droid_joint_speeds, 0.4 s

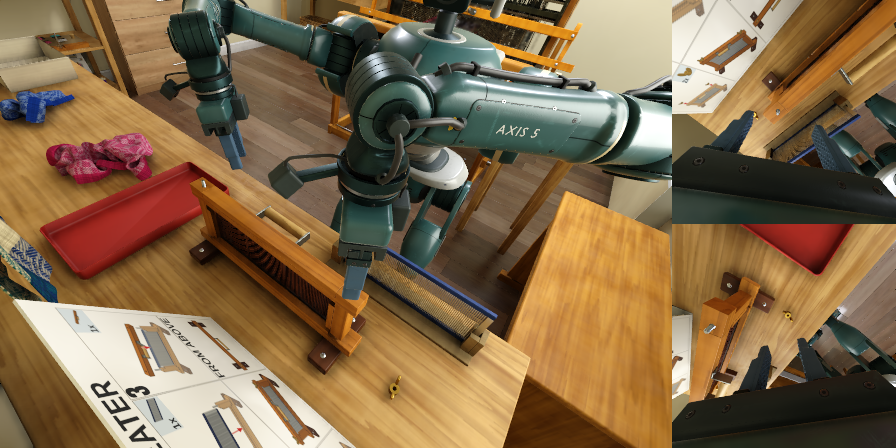R joints 111 50 -99 103 -66 88 -79, 435 -192 178, -7 19 -98, -75 -65 -7, 38. L joints 116 26 -104 75 113 -95 -11, 527 146 224, 0 1 -100, -84 -54 0, 82. Torso joints 265. Base. Camera 752 252 537, -60 -37 -71, -60 79 9

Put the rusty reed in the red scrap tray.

[0.14, 0.07, 0.01, -0.29, 0.19, 0.08, 0.60, 0.65, -0.12, -0.60, 0.14, -0.25, 0.02, 0.06, -0.58, 0.26, 0.000, 0.000, 0.000, 0.000]
